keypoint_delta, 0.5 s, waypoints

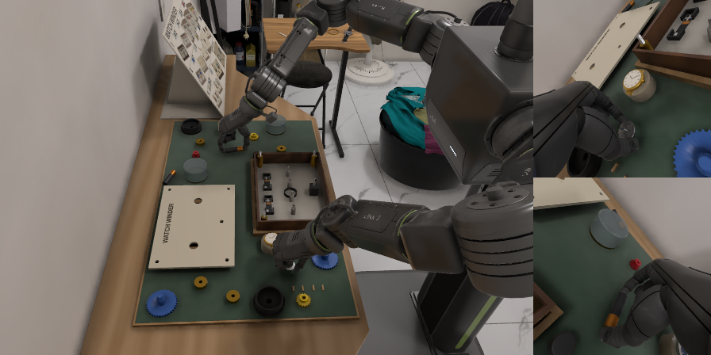R -70 694 892, 2 100 1, -98 2 -21, 31, tips 13 8 104, 13 67 105, 6 37 54, -8 35 49, -18 34 44. L 66 690 510, 0 100 0, 96 0 -29, 11, tips 13 -22 105, 13 -55 106, 6 -38 54, -8 -34 49, -18 -34 44. Base. Camera 1539, 2 67 75, 100 -3 0

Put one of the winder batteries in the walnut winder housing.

R501499501464501519527499478t500508499i501492499m500500500r500500500l500500500 L500500500489501503511501496t500491498i501508498m500500500r500499499l500499500 B500500500
